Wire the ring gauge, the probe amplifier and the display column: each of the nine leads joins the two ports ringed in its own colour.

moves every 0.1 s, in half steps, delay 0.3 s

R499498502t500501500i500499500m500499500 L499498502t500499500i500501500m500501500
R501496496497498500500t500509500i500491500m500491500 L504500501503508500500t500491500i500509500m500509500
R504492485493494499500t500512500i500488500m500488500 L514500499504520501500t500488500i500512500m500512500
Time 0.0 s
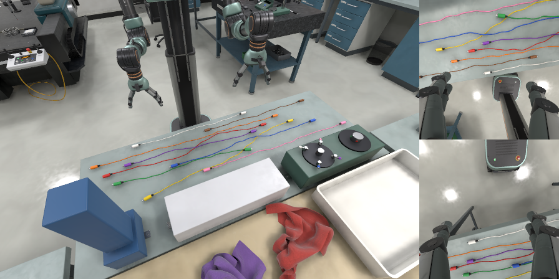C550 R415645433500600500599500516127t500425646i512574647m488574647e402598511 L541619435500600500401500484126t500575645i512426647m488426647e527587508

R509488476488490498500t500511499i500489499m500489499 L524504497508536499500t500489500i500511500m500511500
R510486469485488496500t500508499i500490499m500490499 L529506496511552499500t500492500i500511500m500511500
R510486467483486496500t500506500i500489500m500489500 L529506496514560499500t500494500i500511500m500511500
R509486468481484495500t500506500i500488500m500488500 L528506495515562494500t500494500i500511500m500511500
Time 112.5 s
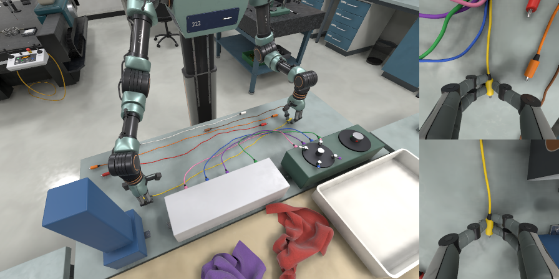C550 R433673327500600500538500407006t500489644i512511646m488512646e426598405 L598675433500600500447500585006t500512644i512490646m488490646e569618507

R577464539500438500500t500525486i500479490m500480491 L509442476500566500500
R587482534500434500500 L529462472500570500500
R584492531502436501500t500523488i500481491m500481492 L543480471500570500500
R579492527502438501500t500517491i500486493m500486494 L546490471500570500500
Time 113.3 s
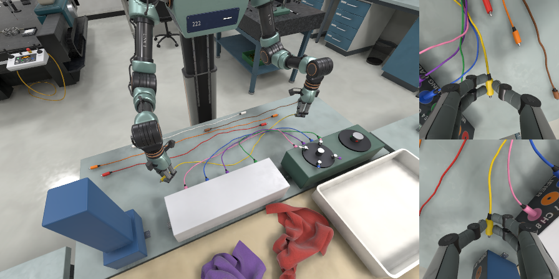C550 R454656340499600500589500455006t500488644i512511646m488512646e430607416 L604656424499600500522500598006t500513644i512490646m488490646e576615496

R584494531500436500500 L550492469498570499500
R591494535500436500500 L554492464500572500500
R601494535500442500500 L553500459500566500500
R608498531500456500500 L549516455498550499500t500482491i500515493m500515493
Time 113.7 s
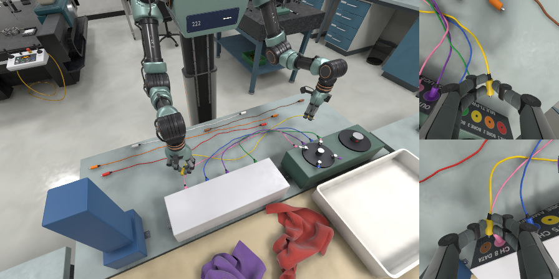C550 R471655347500600499600500501007t500488644i512512646m488512646e443610421 L614655417500600500568500574006t500513644i512490646m488490646e582612489

R592514515500470500500 L535530459498532499500
R553542490 L517540470498514499500t500479490i500517492m500517492
R519554477 L505540481t500477487i500519490m500519490
R503542481t500519490i500484493m500485493 L499528489t500476487i500520490m500520490
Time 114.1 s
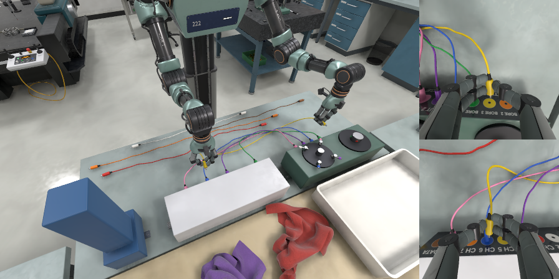C550 R492655354500600499591500541007t500488644i512511646m488512646e460610426 L625656408499600500593501536006t500513644i512490646m488490646e587605478

R498524490t500521489i500482492m500483492 L497514495t500478489i500519491m500519491
R498510499i500483492 L497504500t500484493i500514494m500514494
R499500502498500499500t500517492i500486494m500486494
hold
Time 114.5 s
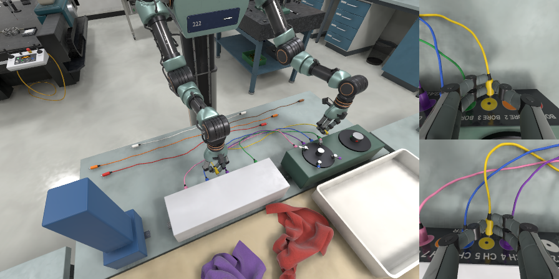C550 R500663351499600500589501547007t500488644i512511646m488512646e465607423 L629664404499600500595501530005t500512644i512490645m488490645e587603472

R499498502 L499498502t500483492
R498498496 L500498497500502500500
R499496489501504498500 L501496490500506497500
R500494484 L502494486500508497500
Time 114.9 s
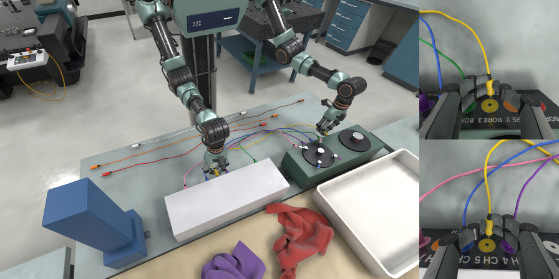C550 R500666350500600499589500546007t500488644i512511646m488512646e465607423 L628666403499600499595501530006t500513645i512490646m488491645e587603471

R502496486 L502494488
R501498490 L502496491
R501498493 L502498494
R504496493 L502498491
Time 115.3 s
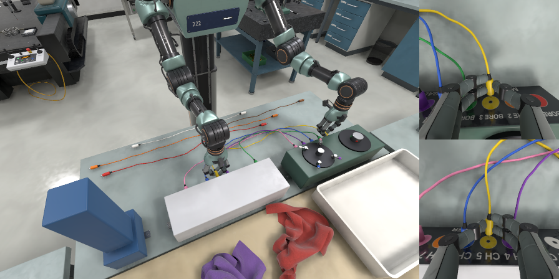C550 R500665348500600500589500545007t500488645i512511646m488512646e465605420 L629666401500600499596500527006t500513645i512490646m488491645e587601469

R503496490 L503496490
R503496487 L504494485t500481491i500515493m500514493
R504498485t500520490i500483493m500484493 L505494481t500479489i500517492m500517492
R507496482t500523487i500481491m500481491 L507496480t500476487i500519490m500519490
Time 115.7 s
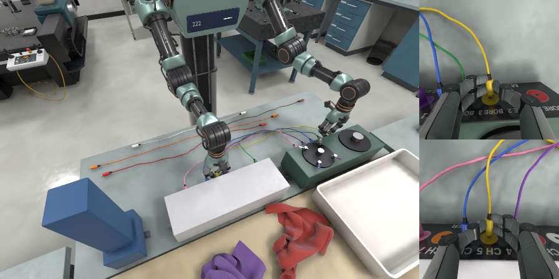C550 R501665346500600500589500545007t500488645i512511646m488512646e466603418 L630666399500600500597500526006t500513645i512490646m488491645e587600467

R508496478t500525486i500479490m500479490 L508496478i500520490m500520490
R508496475m500480490 L509496476
R508494475 L509496476
R511494475 L509496474t500475485m500519490
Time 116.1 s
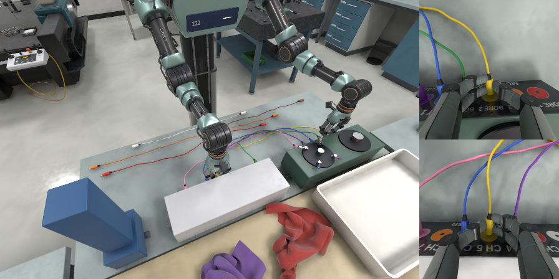C550 R502665345500600501589500545007t500488644i512512646m488511646e467601415 L630665398500600500597500526005t500513644i512490646m488491645e588597463

hold
R508496481t500526485 L508498481
R503498490 L503498490
R500498497 L500500497
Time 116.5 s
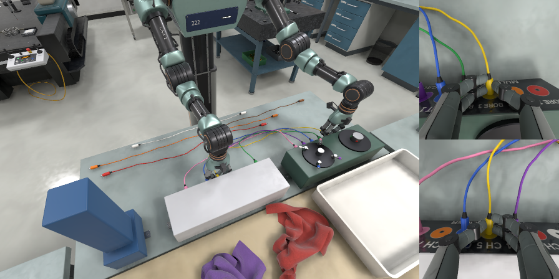C550 R502665344500600501589500545006t500488644i512512646m488511646e468599412 L631665397500600501597500526005t500512644i512490646m488491645e588594460

R497498503 L499500502
R498498506 L497500503
L497500503
hold
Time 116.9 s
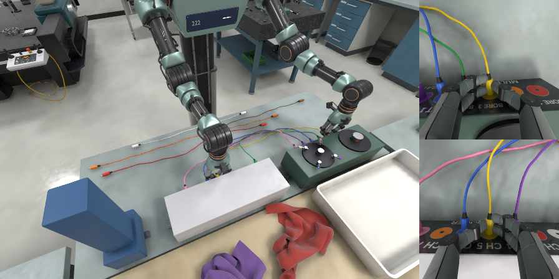C550 R502665344500600501589500545006t500489644i512512646m488511646e467601414 L631665397500600500597500526005t500512644i512490646m488490646e588596463

Rt500520489i500484493m500484493
Rt500518491i500486494m500486494
hold
Rt500514494i500489496m500489496 Lt500481490i500515493m500515493
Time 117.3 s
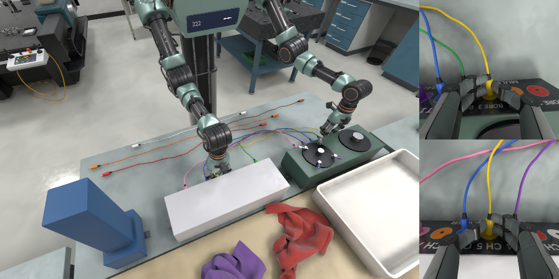C550 R502665344501600500589500545006t500489644i512511646m488511646e466602416 L631665397500600499597500526005t500512644i512490646m488490645e588598464

Rt500505498i500496499m500496499 Lt500493497i500505498m500505498
Rt500499500i500501500m500501500 Lt500501500i500499500m500499500
Rt500498500i500502500m500502500 Lt500502500i500498500m500498500
Rt500497500i500503500m500503500 Lt500503500i500497500m500497500
Rt500497500i500504500m500504500 Lt500503500i500496500m500496500
Rt500492500i500507500m500507500 Lt500509500i500491500m500491500
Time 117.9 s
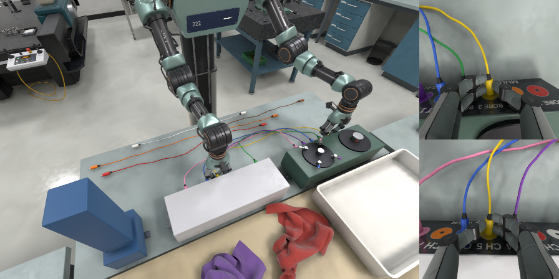C550 R502665344501600500589500545009t500487645i512512646m488512646e466602416 L631665397500600499597500526007t500513644i512488646m488489646e587598465

Ri500507500 Lt500508501
Rm500505500 Lt500505501m500494501
Li500498501
R497494503 L497494503
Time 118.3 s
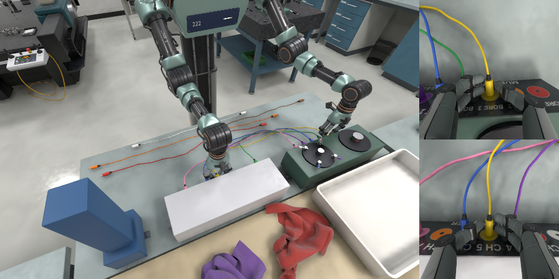C550 R502665344500600500589500545021t500480645i512518646m488518646e466602416 L631666397500600499597500526021t500520644i512482646m488482646e587598465

R494478510 L496486505
R489458522 L495476509
R473448545 L492466519
R454448561500502500500 L487458531500498500500
